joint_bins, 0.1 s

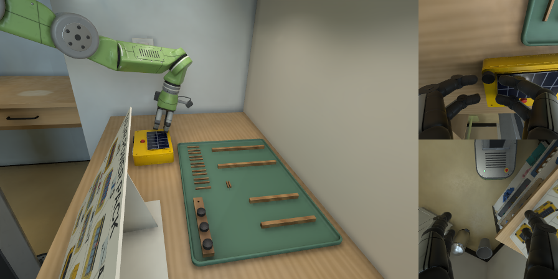R joints -19 -44 89 73 105 165 34, 377 -91 1057, 0 0 -100, 0 100 0, 126, tips 18 -74 147, 18 74 147, -18 74 147, -18 -74 147. L joints 83 11 44 26 133 116 -161, 98 623 850, -18 -22 -96, 77 -63 0, 32, tips 18 24 130, 18 -25 131, -18 -21 130, -18 20 130. Torso joints 825. Base. Camera 743 175 1237, -58 65 -49, 73 68 5

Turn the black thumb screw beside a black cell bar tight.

128 128 128 128 128 128 128 255 128 128 128 128 128 128 128 128 128 128 128 128 128 128 128 128 128 128 128 55 128 128 128 128 128 128 128 128 128 128 128 128 128 128 128 128
